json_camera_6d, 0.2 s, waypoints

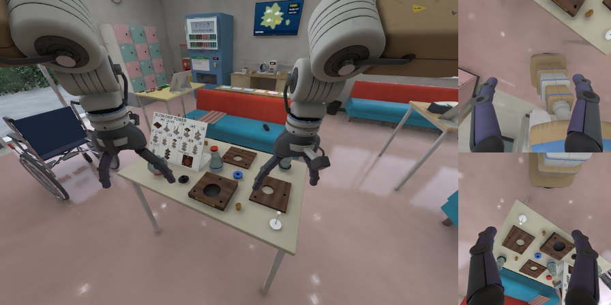R 139 76 395, 0 82 58, -99 6 -9, 126, tips 0 -74 146, 0 74 147. L -215 67 380, 0 82 58, 99 -6 9, 126, tips 0 75 146, 0 -74 147. Base. Head -6 35. Camera 660, 0 -82 -58
{"right": {"position": [0.139, 0.076, 0.395], "rotation": [0.108, 0.574, -0.811, -0.994, 0.063, -0.088], "gripper": 0.126, "thumb": [0.000, -0.074, 0.146], "index": [0.000, 0.074, 0.147]}, "left": {"position": [-0.215, 0.067, 0.380], "rotation": [-0.107, -0.575, 0.811, 0.994, -0.062, 0.088], "gripper": 0.126, "thumb": [0.000, 0.075, 0.146], "index": [0.000, -0.074, 0.147]}, "base": [0.000, 0.000, 0.000], "head": [-0.109, 0.615]}

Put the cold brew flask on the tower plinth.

{"right": {"position": [0.138, 0.075, 0.396], "rotation": [0.108, 0.574, -0.812, -0.994, 0.064, -0.087], "gripper": 0.126, "thumb": [0.000, -0.074, 0.146], "index": [0.000, 0.074, 0.147]}, "left": {"position": [-0.216, 0.067, 0.382], "rotation": [-0.108, -0.574, 0.811, 0.994, -0.063, 0.088], "gripper": 0.126, "thumb": [0.000, 0.075, 0.146], "index": [0.000, -0.074, 0.147]}, "base": [0.020, 0.008, -0.023], "head": [-0.108, 0.615]}
